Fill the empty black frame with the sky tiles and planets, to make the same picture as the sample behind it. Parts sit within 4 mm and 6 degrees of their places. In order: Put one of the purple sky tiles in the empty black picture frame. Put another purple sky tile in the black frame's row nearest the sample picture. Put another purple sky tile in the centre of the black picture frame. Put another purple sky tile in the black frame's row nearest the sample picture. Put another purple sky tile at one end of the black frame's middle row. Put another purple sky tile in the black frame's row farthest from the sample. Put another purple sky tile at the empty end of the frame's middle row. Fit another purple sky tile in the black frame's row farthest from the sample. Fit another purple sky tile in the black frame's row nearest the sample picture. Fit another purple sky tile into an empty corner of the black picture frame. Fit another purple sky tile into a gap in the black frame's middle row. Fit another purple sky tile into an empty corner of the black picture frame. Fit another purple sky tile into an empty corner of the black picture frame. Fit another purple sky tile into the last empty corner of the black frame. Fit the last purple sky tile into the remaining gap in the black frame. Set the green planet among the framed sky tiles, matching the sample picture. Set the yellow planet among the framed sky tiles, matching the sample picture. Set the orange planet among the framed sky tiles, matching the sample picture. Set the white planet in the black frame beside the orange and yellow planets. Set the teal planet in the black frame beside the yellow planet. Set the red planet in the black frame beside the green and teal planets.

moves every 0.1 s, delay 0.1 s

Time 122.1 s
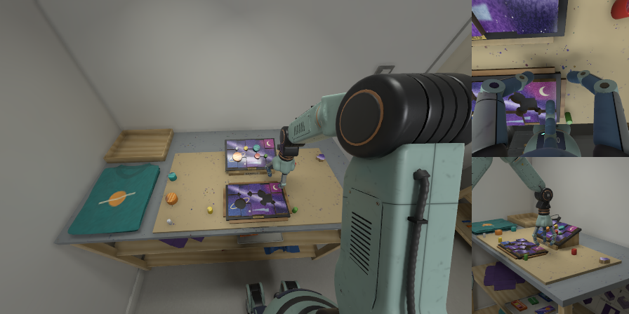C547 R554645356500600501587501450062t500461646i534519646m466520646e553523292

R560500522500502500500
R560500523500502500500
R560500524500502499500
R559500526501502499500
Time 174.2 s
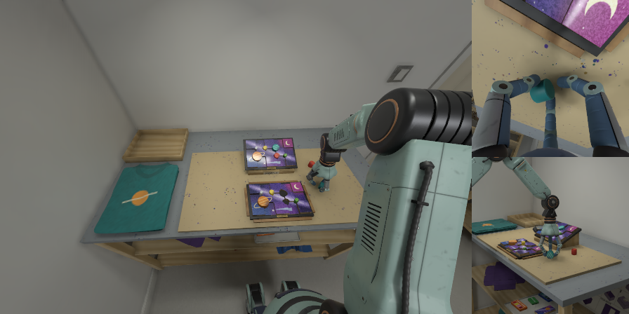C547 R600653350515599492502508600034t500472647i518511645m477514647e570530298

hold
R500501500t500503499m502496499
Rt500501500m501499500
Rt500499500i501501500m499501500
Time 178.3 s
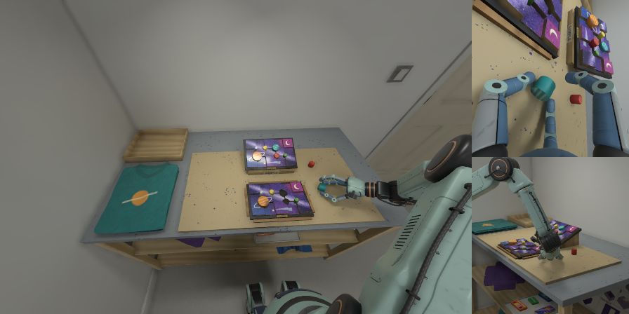C547 R604651348425550544522456587056t500464647i531518646m469518647e609550292

Rt500503499i497498499m504498499
Rt500499501i501501501m499501501
Rt500500501i500500501m499500501
Rt500503501i496498501m503498501
Rt500505500i496498500
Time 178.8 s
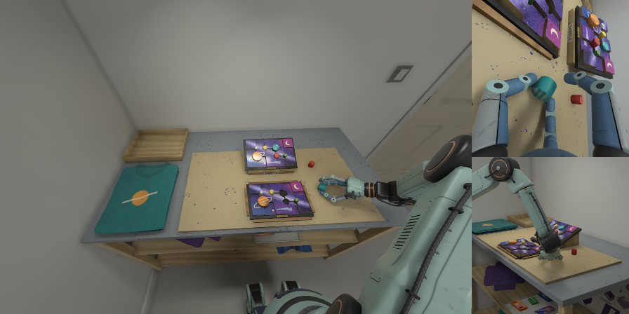C547 R604652348425550544522456587050t500467647i529517647m471517647e609550292

Rt500506500i495497500m505497500
Rt500506500i495497500m505497500
Rt500502500m501499500
Rt500503498i497498498m505497498
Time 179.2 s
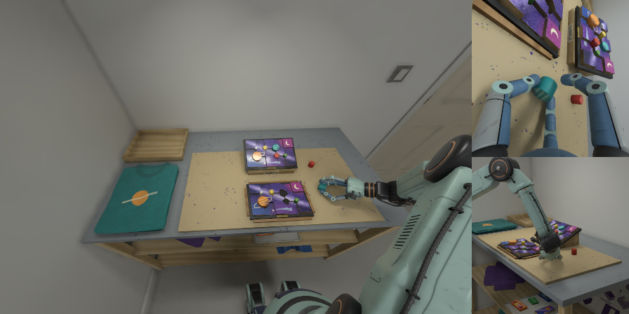C547 R604652348425550544522456587039t500473647i523513647m476515647e609550292

hold
R500496500t500505499i497498499m507495498
R500492500499500500500m505495498
R499489500497500496500t500505499i498499500
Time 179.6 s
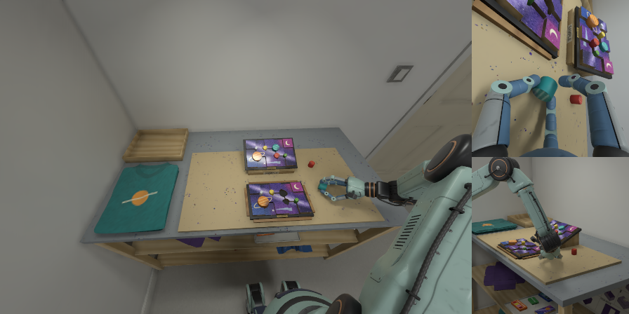C547 R604651348425550544522456587036t500473647i520512645m478515647e609550292

R498488501495500491500
R496491502490500483500
R494496503485500476500
R493499503483500472500m503494499
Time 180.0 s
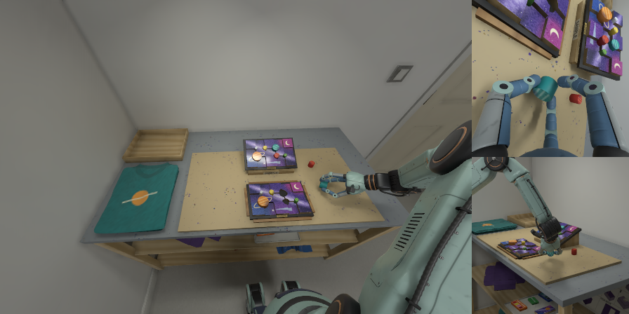C547 R603647349437568537514463592034t500473647i519511645m478515647e602540290

R494500503483499470500
R495501503483499469500
R494502503482500470500
R494503504482500470500
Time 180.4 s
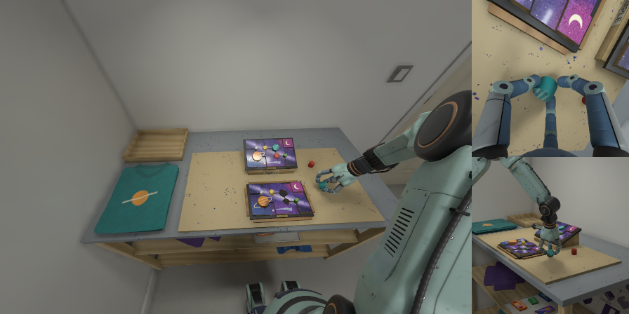C547 R602648349473595516502484599035t500473647i519511645m477515647e584528290

R495505504483500470500
R496507503485500473500
R497509502488500478500
R499508501492500486500
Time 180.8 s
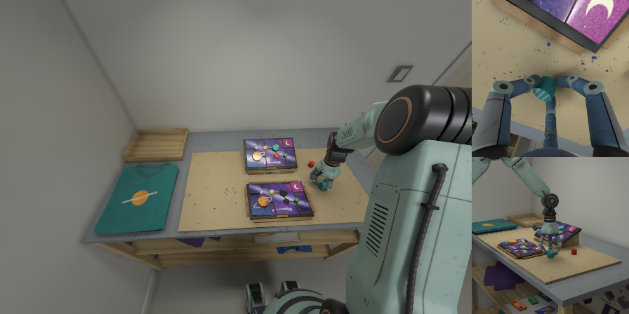C547 R601651350513599493501507600035t500473647i519511645m477515647e571528295

R500506500496500493500
R501503499
R500502499t500504499m503495498
Rt500501500m501498500
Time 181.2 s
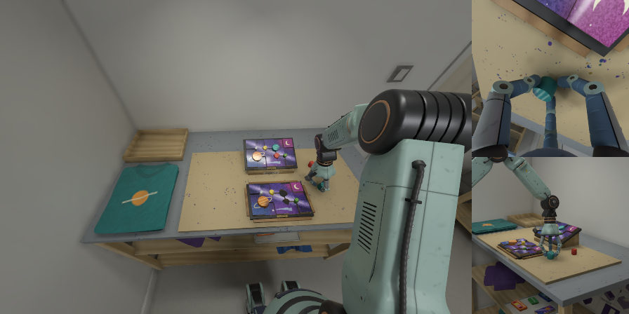C547 R601653350523597488501512599035t500473647i519511645m477515647e568531299

R500501500t500499500i501501500m499501500
Rt500497500i503502500m497502500
Rt500495499i505503500m495502499
Rt500490499i510506501m492504499
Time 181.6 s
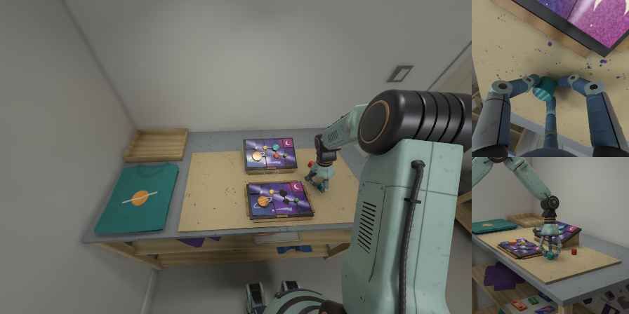C547 R601653350523597488501512599039t500471647i520512645m475516647e568531299

Rt500493499i509505501m494502499
Rt500496500i507504501
R500499500i504502501m499500500
R500496500500500501500
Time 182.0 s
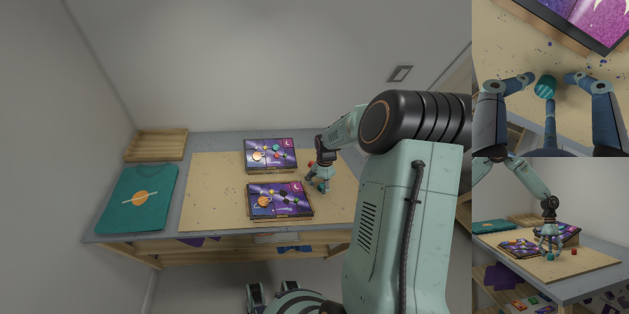C547 R601653350523597488501512599055t500463646i529517646m469518646e568531299

R500492500501500502500
R501490500503500506500
R503490499505500509500i499500500
R505490497506499511500t500503500i495497499m504497499
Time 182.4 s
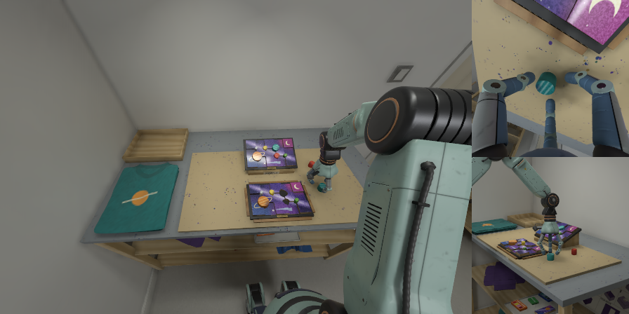C547 R601650350517598491501509600056t500464646i531517647m469518647e569529297

R504492496506499511500t500504500i496498500m504498500
R503493498505500509500t500505500m504498500
R503496499504500507500t500502500i498499500m502499500
R502498500t500503499i495497499m504498499
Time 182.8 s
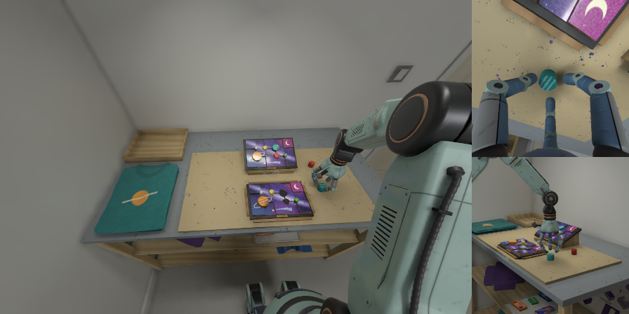C547 R602646349502600499499501600048t500468646i527516647m472516646e572526292

Rt500501500i497498500m502499500
Rt500503499i496498499m504498499
Rt500500501i503502501m499500501
hold
R503503498500505500500
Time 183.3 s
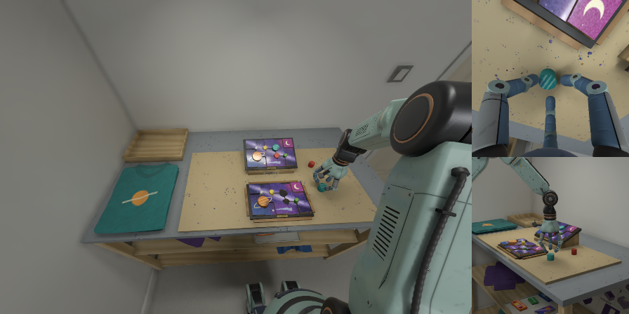C547 R602646349500600500499500600041t500470646i523514646m475515646e573526291

R505507497500509500500
R504511498500507500500
R502512499t500502499i498499499m502499499
R500509500t500504498i495497498m505497498
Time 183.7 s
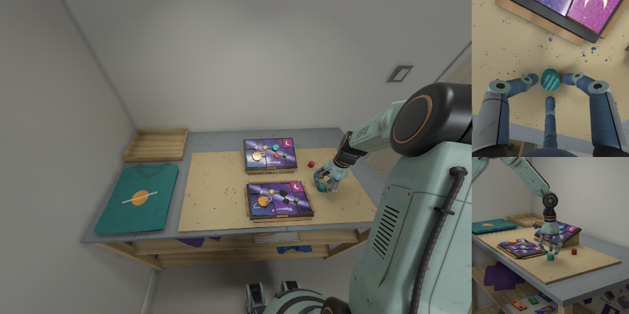C547 R604649349500600500508500600045t500469647i527516647m474515647e575527292

R500505500t500505500i495497500m504498500
R500502500m503498501
R500501500i497498501m502499501
Rt500504500i496497500m504498500
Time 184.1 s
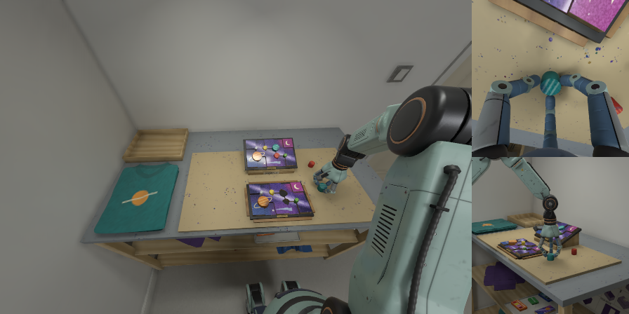C547 R604651348500600500508500600036t500474646i522513647m477513646e575528294

Rt500501500i498499500m502499500
Rt500503499i496498498m504498498
R499499500
R491494499500498500500
R480488497500495500500
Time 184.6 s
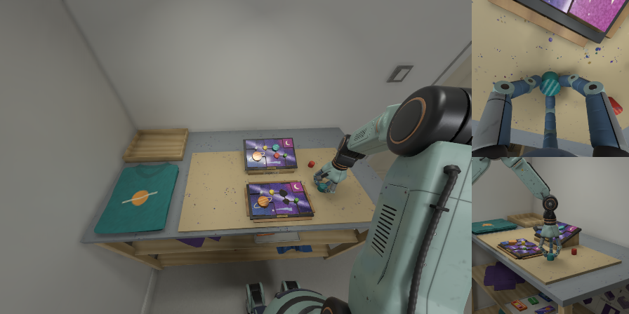C547 R604651348500600500508500600033t500475647i521512647m479512646e575528294

R464481494500491500500
R449478492500488500500
R441481491500487500500
R439488490500486501500
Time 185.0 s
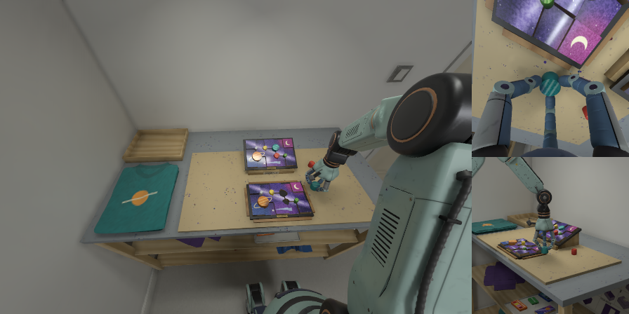C547 R589644346501600501496499600032t500475646i521512646m479512646e567521288

R440494490499486501500
R445498492499487501500
R458500494500490501500
R474501496500494501500
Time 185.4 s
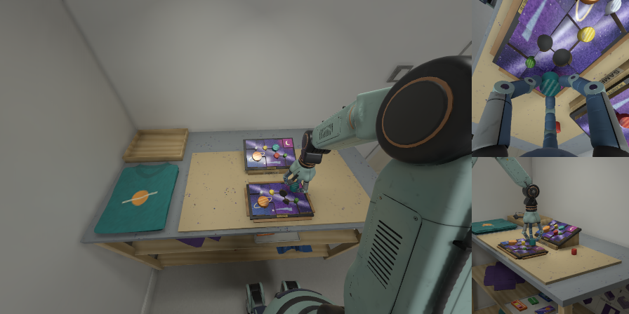C547 R563641342501600501475500597032t500475646i521512646m479512646e556516282

R488500498
R496500499
hold
hold
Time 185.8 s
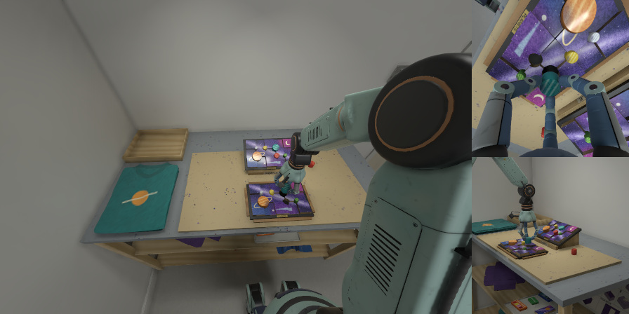C547 R556641341500600501470499595032t500475646i521512646m479512646e553515281

R500508500
R499514500501500499500
R499515500
R500511500
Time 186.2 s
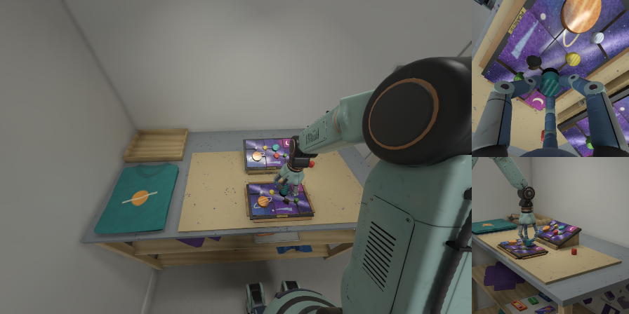C547 R556645341501600501470499595032t500475646i521512646m479512646e553517283

hold
R500502500
R500504500
R500506500
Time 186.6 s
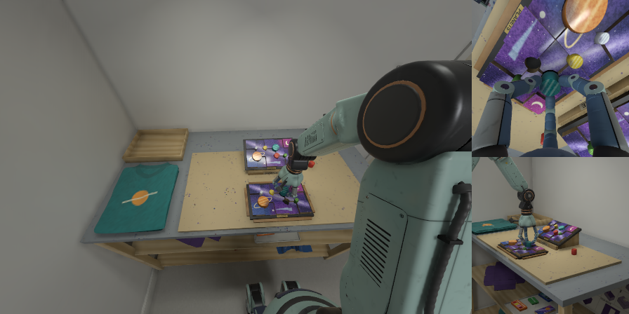C547 R556647341501600502470499595032t500475646i521512646m479512646e553518285

R500505500
R500503500
R500502500
R500502500
